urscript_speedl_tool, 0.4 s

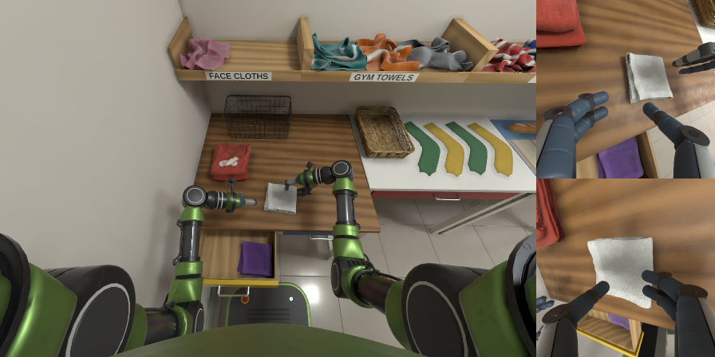R 111 779 439, -41 91 10, 91 42 -6, 44, tips 0 -31 145, 12 30 146, -12 30 146. L -80 752 378, 45 78 43, 88 -33 -33, 46, tips 0 32 145, 12 -31 147, -12 -31 146. Base. Head 0 57. Camera 1639, 0 84 54, 100 0 0

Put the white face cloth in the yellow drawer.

speedl(in_tool([-0.008, 0.056, 0.044, 0.44, 0.03, -0.01]), a=5) # right
rq_move(166) # right
set_thumb([0.000, 0.000, 0.000]) # right
set_index([0.000, 0.000, 0.000]) # right
set_middle([0.000, 0.000, 0.000]) # right
speedl(in_tool([0.000, 0.001, 0.000, 0.00, 0.00, 0.00]), a=5) # left
rq_move(162) # left
set_thumb([0.000, 0.000, 0.000]) # left
set_index([0.000, 0.000, 0.000]) # left
set_middle([0.000, 0.000, 0.000]) # left
set_base([0.000, 0.000, 0.000])
set_head([0.00, 0.00])
